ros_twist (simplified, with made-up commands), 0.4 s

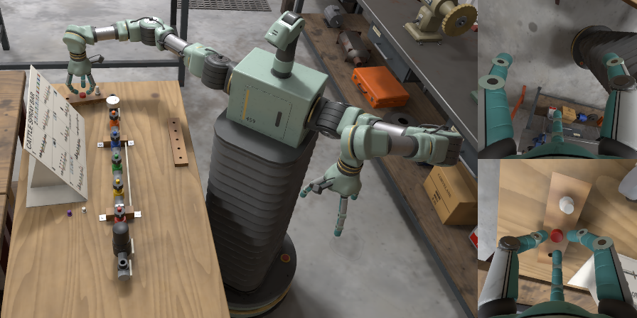R 113 -771 940, 0 0 -100, 82 57 0, 36, tips 0 -26 147, 22 13 146, -22 13 146. L 380 325 1215, 0 0 -100, 0 -100 0, 142, tips 0 82 147, 71 -41 147, -71 -41 147. Base. Camera 1261 363 2154, -67 -24 -70, -46 88 13

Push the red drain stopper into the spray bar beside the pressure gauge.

right_twist: {linear: {x: 0.003, y: -0.003, z: -0.048}, angular: {x: 0.00, y: 0.00, z: 0.00}}
right_gripper: {position: 0.029}
right_thumb: {thumb_x: 0.000, thumb_y: 0.010, thumb_z: -0.001}
right_index: {index_x: -0.007, index_y: -0.003, index_z: -0.001}
right_middle: {middle_x: 0.008, middle_y: -0.004, middle_z: -0.002}
left_twist: {linear: {x: 0.000, y: 0.000, z: 0.000}, angular: {x: 0.00, y: 0.00, z: 0.00}}
left_gripper: {position: 0.142}
left_thumb: {thumb_x: 0.000, thumb_y: 0.000, thumb_z: 0.000}
left_index: {index_x: 0.000, index_y: 0.000, index_z: 0.000}
left_middle: {middle_x: 0.000, middle_y: 0.000, middle_z: 0.000}
cmd_vel: {linear: {x: 0.000, y: 0.000}, angular: {z: 0.000}}
